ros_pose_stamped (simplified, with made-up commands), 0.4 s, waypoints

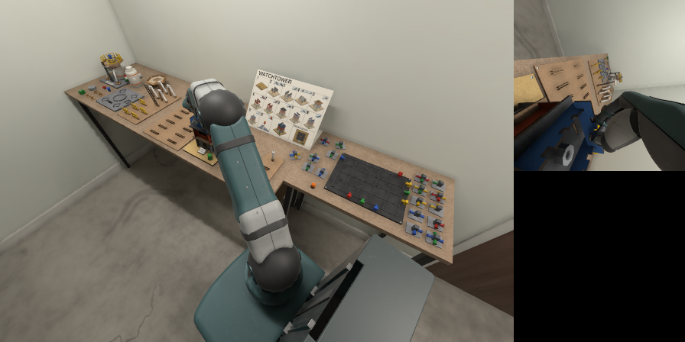R 772 -272 179, 22 -55 -81, 96 27 7, 0, tips 15 39 123, 24 53 125, 6 53 125. Base. Head -45 50. Camera -6 118 732, 45 -45 -77, -71 -71 0
pose: {position: {x: 0.7723, y: -0.2723, z: 0.1794}, orientation: {x: 0.581, y: 0.753, z: -0.158, w: 0.265}}
gripper: {position: 0.0000}
thumb: {thumb_x: 0.0148, thumb_y: 0.0391, thumb_z: 0.1233}
index: {index_x: 0.0242, index_y: 0.0530, index_z: 0.1252}
middle: {middle_x: 0.0057, middle_y: 0.0532, middle_z: 0.1246}
base: {forward: 0.0000, left: 0.0000, turn_left: 0.000}
head: {pan: -0.785, tilt: 0.874}

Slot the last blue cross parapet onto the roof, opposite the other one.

pose: {position: {x: 0.7723, y: -0.2723, z: 0.1754}, orientation: {x: 0.581, y: 0.753, z: -0.158, w: 0.265}}
thumb: {thumb_x: 0.0159, thumb_y: 0.0518, thumb_z: 0.1185}
index: {index_x: 0.0222, index_y: 0.0466, index_z: 0.1225}
middle: {middle_x: 0.0058, middle_y: 0.0472, middle_z: 0.1216}
